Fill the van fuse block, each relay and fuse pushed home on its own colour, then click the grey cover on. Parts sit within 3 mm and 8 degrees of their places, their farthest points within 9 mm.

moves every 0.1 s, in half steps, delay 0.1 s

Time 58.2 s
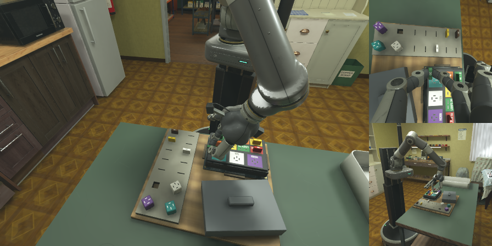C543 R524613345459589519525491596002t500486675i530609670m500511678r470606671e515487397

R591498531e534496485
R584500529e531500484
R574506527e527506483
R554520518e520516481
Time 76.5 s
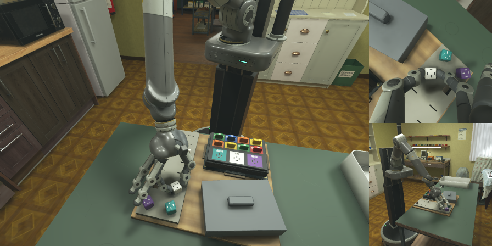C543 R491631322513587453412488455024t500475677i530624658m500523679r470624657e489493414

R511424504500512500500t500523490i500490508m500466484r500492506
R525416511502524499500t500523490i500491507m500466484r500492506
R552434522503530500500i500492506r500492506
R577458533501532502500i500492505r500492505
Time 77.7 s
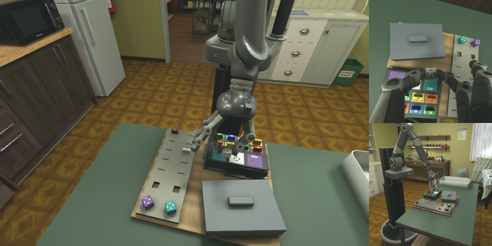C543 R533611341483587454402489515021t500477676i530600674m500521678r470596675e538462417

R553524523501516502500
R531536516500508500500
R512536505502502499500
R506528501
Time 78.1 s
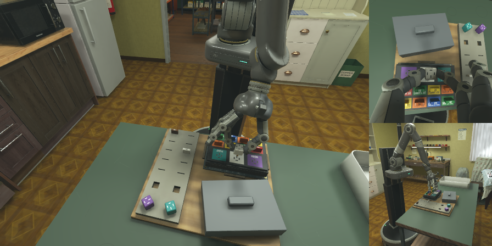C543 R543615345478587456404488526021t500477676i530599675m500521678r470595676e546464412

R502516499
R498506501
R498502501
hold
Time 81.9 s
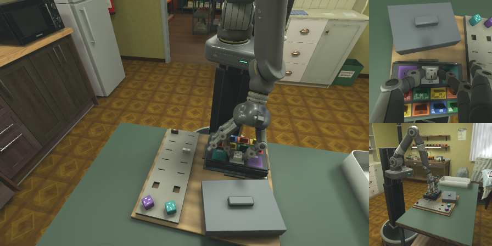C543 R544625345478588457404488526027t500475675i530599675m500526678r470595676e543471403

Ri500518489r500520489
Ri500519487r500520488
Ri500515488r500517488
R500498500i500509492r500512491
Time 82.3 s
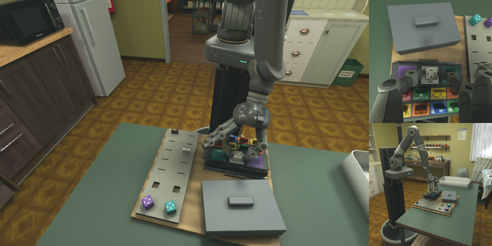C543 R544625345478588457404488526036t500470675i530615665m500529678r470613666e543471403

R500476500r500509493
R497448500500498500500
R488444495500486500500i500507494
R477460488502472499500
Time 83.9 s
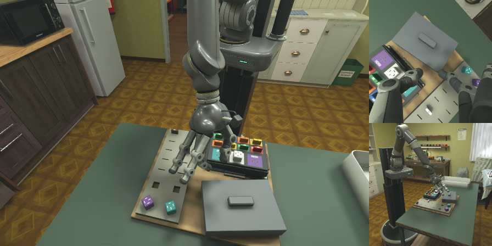C543 R520613329516590460418490444036t500470675i530625657m500529678r470624657e513471417

R461502472503464500500
R461502472503464500500
R463500471503464500500
R467498470503466500500
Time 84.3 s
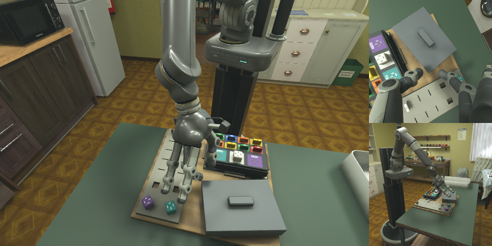C543 R513613324525591467435491425036t500470675i530625657m500529678r470624657e503479415

R478498479503478500500
hold
R500498500
hold
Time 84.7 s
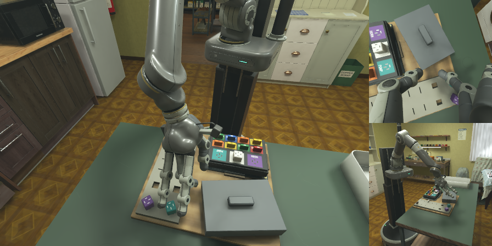C543 R508613320530592474448493415036t500470675i530625657m500529678r470624657e499484411

hold
hold
R500500497
R502500493499504498500
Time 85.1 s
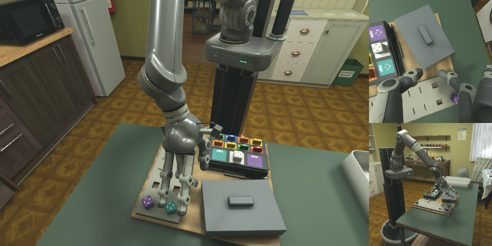C543 R508613320530592474448492415036t500470675i530625657m500529678r470624657e500484411

R504500486497510497500
R506498476496518495500e508500494
R509498470494524492500e508502491
R508498462492528491500e506502492
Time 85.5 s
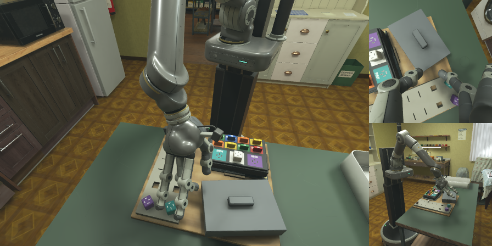C543 R509612315530590469440492421036t500470675i530625657m500529678r470624657e500484410

R504498458491534489500e505504491
R500498453491540489500
R495500450491546486500
R489500449490552485500
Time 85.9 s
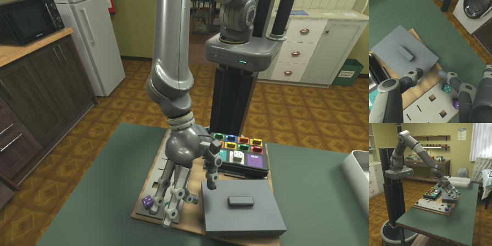C543 R510612307527586457422494437036t500470675i530625657m500529678r470624657e502485408

R480500451491556486500e510504487
R473502458491560486500e513504484
R467506463491564486500
R457512473494568487500
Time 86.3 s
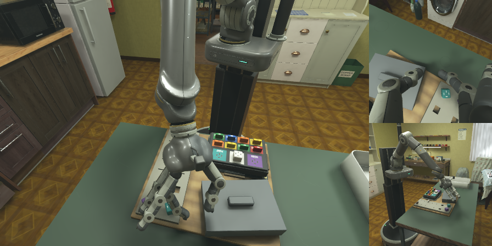C543 R504612295513580442402502481036t500470675i530625657m500529678r470624657e503487405

R452516486496572485500
R451518497497570487500e508508485
R456512497498564494500e513508484
R469504494497554503500
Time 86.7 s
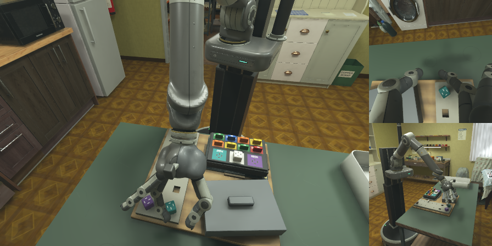C543 R493616292489578439406513533036t500470675i530625657m500529678r470624657e506489401

R481498495499546506500e523506478
R486498502501544504500e525506477
R488504510503544503500e525508477
R493506516504542505500e523510478
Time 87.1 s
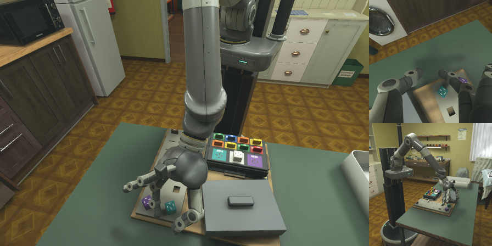C543 R488616292467578447424511564036t500470675i530625657m500529678r470624657e510490397

R498508523507540505500e523510478
R506510529508538501500e522510479
R510510531510534500500e522510482
R512508534510532500500e518510485
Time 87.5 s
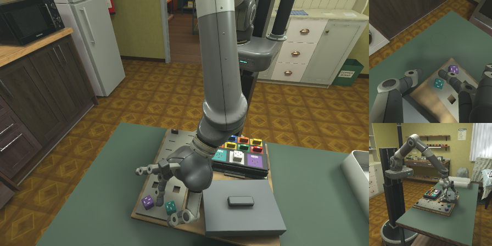C543 R488618298452580463447507584036t500470675i530625657m500529678r470624657e515492393

R515508534510528500500e517508486
R517508533510524500500e514508486
R509512521507520499500
R497518505502516496500
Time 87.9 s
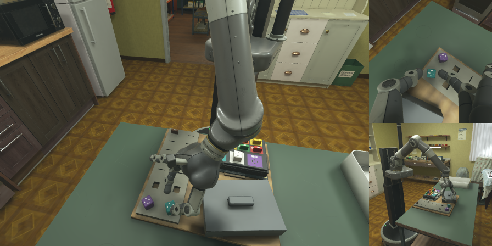C543 R491620306447582479465501594036t500470675i530625657m500529678r470624657e518494390

R489520499498512494500
R489514496498506494500
R494508499500504497500
R497502500500502500500
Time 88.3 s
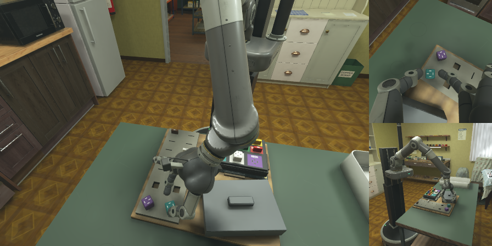C543 R489624305448584483472502596036t500470675i530625657m500529678r470624657e517497388

hold
hold
R500502500
R500510500
R500520500
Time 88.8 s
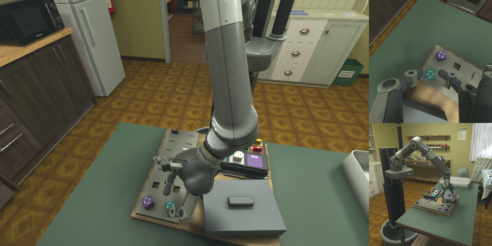C543 R489624305448584483473502596036t500470675i530625657m500529678r470624657e517498388

R500526500
R503526500
R503524500500498500500
R500520500
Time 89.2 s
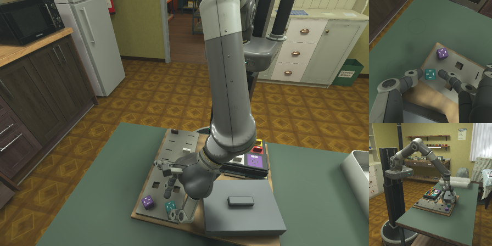C543 R489629305448584484473502596036t500470675i530625657m500529678r470624657e517501386

R500512500
hold
hold
hold
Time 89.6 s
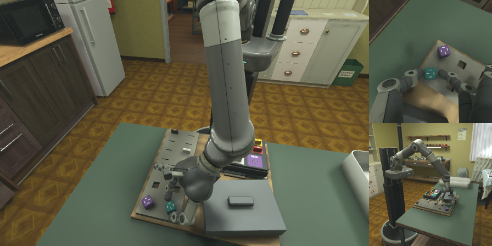C543 R489632305448584483472502596036t500470675i530625657m500529678r470624657e517503385

Rt500504501m500494500
hold
R501498502500502500500
Rt500505500m500494500
R500500500t500506500m500494500
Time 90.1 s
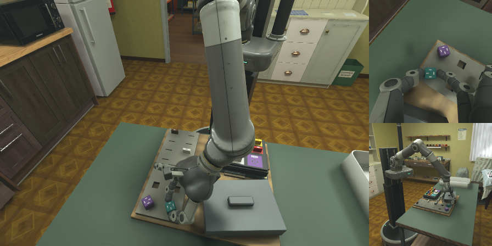C543 R489632306448584483473502596028t500473676i530625657m500524678r470624657e517503385

R500496500t500503500m500498500
R500472500t500508497i500498501m500487495r500499501
R500448500500502500500t500516493i500495504m500474488r500495504
R500450500500516500500t500523490i500491507m500465482r500491507
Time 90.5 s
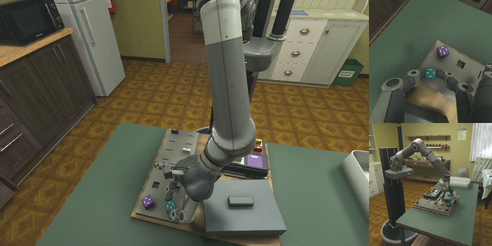C543 R489630305448584484473502596024t500475677i530624657m500523679r470624657e517501386

R500466497500530500500i500492506m500466483r500492507
R503478495500538500500t500522491i500494504m500465484r500492506
R503478497500538500500i500498502r500492506
R504476502500538500500r500492505e510520484
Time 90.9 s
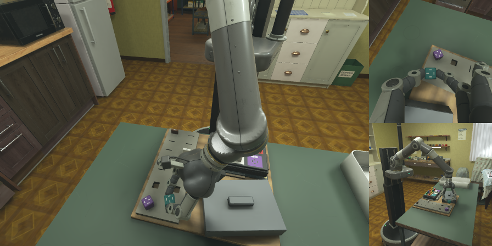C543 R489621305446584494492503600021t500477675i530609670m500521678r470616665e520499385

R503476503500538500500i500502499r500492505
R507482505500538500500r500492505
R509482505501534502500r500492505
R507488505501522502500
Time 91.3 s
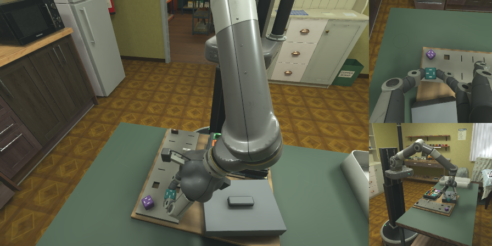C543 R491616306447584509521503598021t500477675i530609670m500521678r470606671e523503382

hold
hold
R500500500
R501500502500502500500
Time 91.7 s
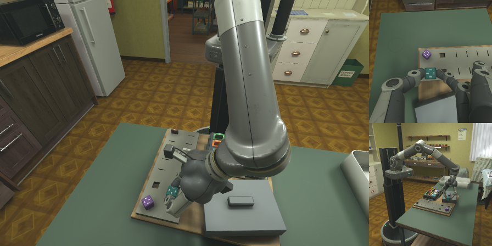C543 R491615307448584515531502595021t500477675i530607671m500521678r470600674e524505381

R504494505500516500500
R509488508500530500500
R513488510500536500500
R514492514500538500500
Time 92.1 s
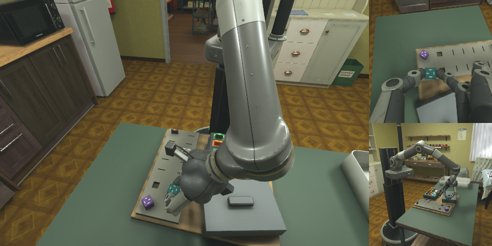C543 R492614308449584519539503592021t500477675i530607671m500521678r470600675e526506379

R514494514500538500500
R511494514500538500500
R513496515500538500500
R514496514500538500500
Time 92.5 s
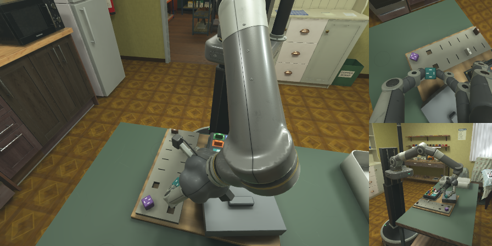C543 R496612311458584534566503575021t500477675i530607671m500521678r470600675e527511377

R516498516502538499500
R513498515503536500500
R513500515501536502500
R513500515500538500500
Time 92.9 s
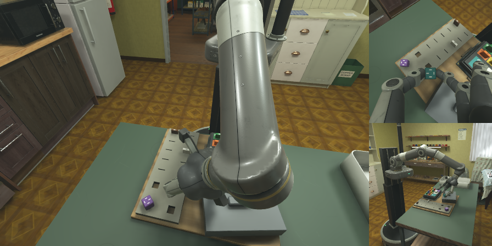C543 R499611314468584544583502556021t500477675i530607671m500521678r470600675e528516375

R511498517500538500500
R511500517500538500500
R514500517500538500500e477510504
R511498517500536500500e475506505
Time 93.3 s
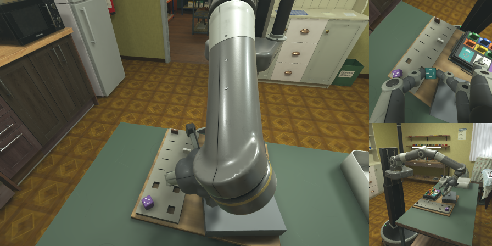C543 R502611318482584551595503530021t500477675i530607671m500521678r470600675e526519374

R510498518500536500500
R513500518502538499500
R511500517500538497500
R511500517499538498500
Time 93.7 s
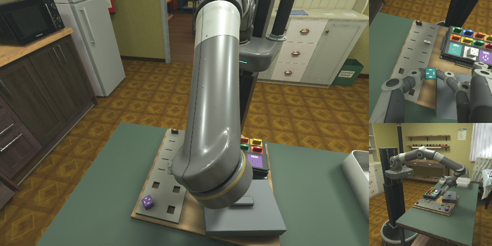C543 R506611322499584555600503497021t500477675i530607671m500521678r470600675e521519376

R513498518500538500500
R514498520500538500500
R513498518500538500500
R513498518499536498500
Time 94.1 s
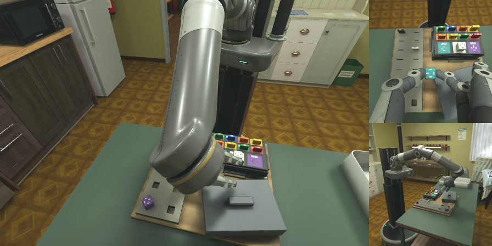C543 R509611326513584553596503472021t500477675i530607671m500521678r470600675e515515380

R513500518499536498500
R513498518500538500500
R512498521500538500500
R512498521499538498500
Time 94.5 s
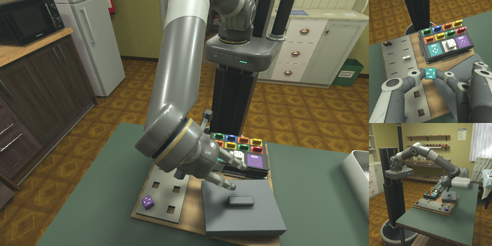C543 R512611330529584546582503443021t500477675i530607671m500521678r470600675e509509385

R514498520499538498500
R513498518500538500500
R514498520500538500500
R512500521499538498500
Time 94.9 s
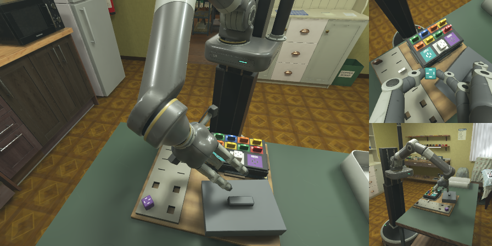C543 R516611334541584535562503422021t500477675i530607671m500521678r470600675e505502392

R512500521499536498500
R514498520500536500500
R515498521500538500500
R514500523499538498500
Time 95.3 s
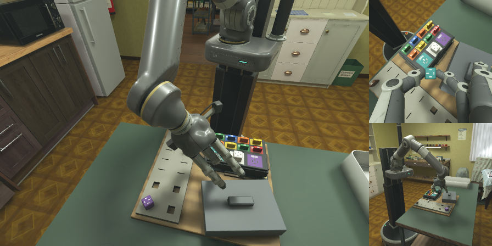C543 R519611338549584522537503407021t500477675i530607671m500521678r470600675e502494400

R512500521499538498500
R514500520500538500500
R517502520500536500500
R518502522500536500500
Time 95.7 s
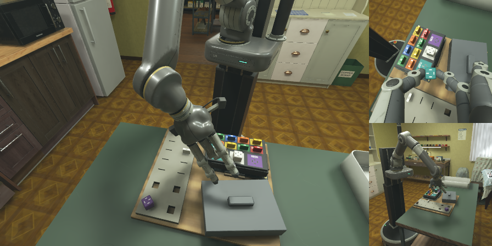C543 R522611342554584506508503400021t500477675i530607671m500521678r470600675e502485408

R515504521500538500500
R514508520500536500500
R514520520499524498500
R513530515499514498500
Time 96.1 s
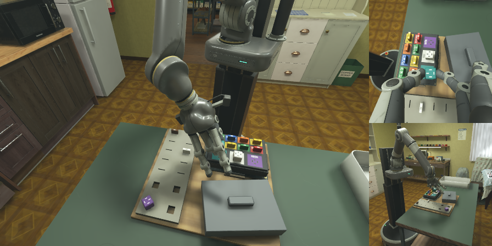C543 R525612346553584493483503401021t500477675i530607671m500521678r470600675e503479415

R508532509
R503526503
R500516500
R500508500
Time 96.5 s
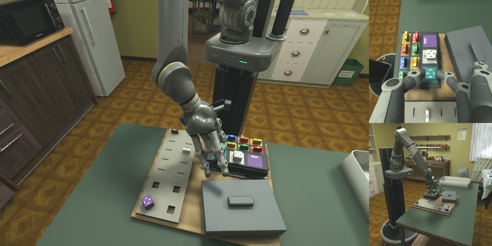C543 R527619349553584488474502404021t500477675i530607671m500521678r470600675e500481415

hold
hold
hold
Ri500505496m500465483r500510494
Rr500513492
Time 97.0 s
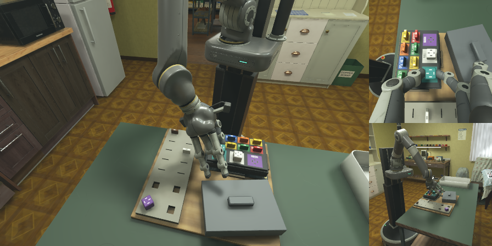C543 R527620349553584488474502404021t500477675i530607671m500521678r470600675e500482414

Rr500513492
Rr500511492
Ri500505496r500509493
Rr500505496
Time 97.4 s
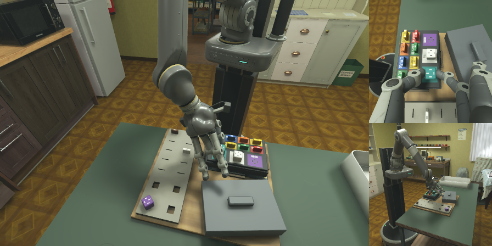C543 R527620349553584488474502404021t500477675i530606671m500521678r470615666e500482414

Rr500505496
hold
hold
R497502497500502500500
